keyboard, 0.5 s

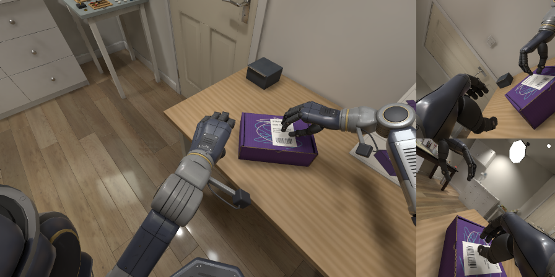R 247 475 402, -41 89 23, -78 -47 43, 12, tips 15 33 125, 21 61 125, 4 60 126, -13 62 122, -27 63 109. L 44 418 328, 24 76 60, -28 64 -71, 54, tips 15 -12 124, 21 -81 126, 4 -81 125, -12 -81 121, -28 -84 109. Base. Head 12 52. Camera 1385, 0 79 62, 100 0 0

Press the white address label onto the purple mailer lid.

R> d88 r33 s34 k1 e1 l2 L> d1 s1
